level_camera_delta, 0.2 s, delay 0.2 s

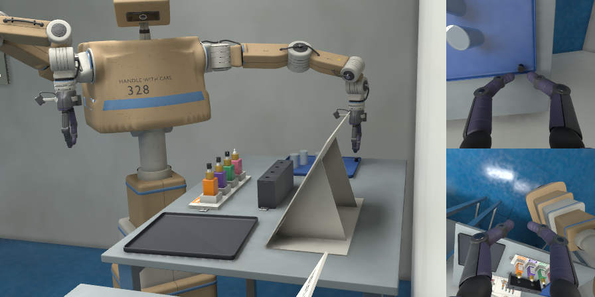R -456 285 1504, 0 100 0, -4 0 100, 23, tips 0 -20 146, 0 20 146. L 481 449 1944, 0 100 0, 42 0 91, 21, tips 0 19 146, 0 -18 146. Base. Camera 1357, -1 21 98, 100 5 0

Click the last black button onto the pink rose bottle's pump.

R500500500500500500499i500500500 L499535501500500500500t500500500i500500500 B500500500
